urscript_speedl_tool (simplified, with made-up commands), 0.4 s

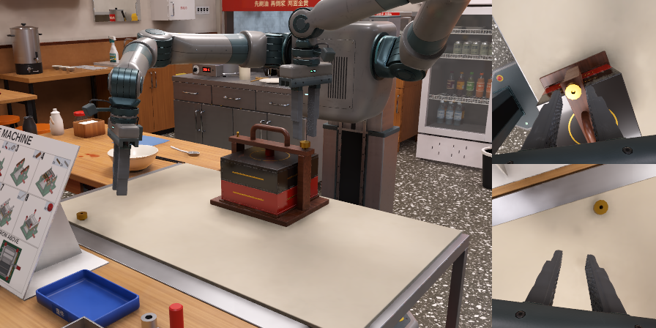R -316 427 1228, -12 99 -6, -44 0 90, 36. L 141 296 1250, 0 100 0, -81 0 -59, 36. Base. Camera 517, 0 29 96, 100 1 0

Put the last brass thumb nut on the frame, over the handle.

right: speedl(in_tool([0.144, 0.072, 0.095, 0.03, 0.06, -0.15]), a=5)
right: rq_move(184)
left: speedl(in_tool([0.000, 0.000, 0.000, 0.00, 0.00, 0.00]), a=5)
left: rq_move(183)
set_base([0.000, 0.000, 0.000])
